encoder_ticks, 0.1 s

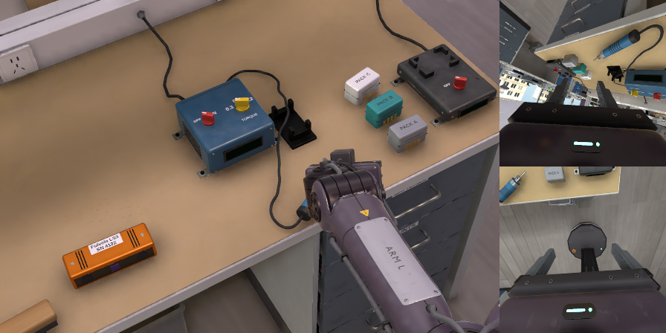R joints 161 4 -124 106 -39 61 -161, 375 28 326, 0 0 -100, 0 -100 0, 110. L joints 59 107 -69 120 -32 28 86, 448 339 178, 50 -58 -64, 60 77 -23, 54. Torso joints 680. Camera -144 801 1095, 58 -27 -77, -48 -88 -6
3885,2098,638,3256,1604,2742,215,110,2720,3268,1264,3414,1682,2364,3026,54,680

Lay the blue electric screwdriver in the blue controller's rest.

3886,2099,638,3258,1604,2743,215,110,2689,3107,1324,3266,1552,2405,2926,54,680
